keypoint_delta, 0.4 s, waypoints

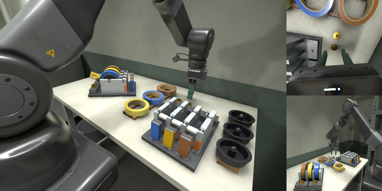R 214 267 529, 0 100 -1, 43 1 90, 47. Base. Camera 331, 0 46 89, 100 -1 0

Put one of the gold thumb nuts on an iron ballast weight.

R498551499502500501501499501
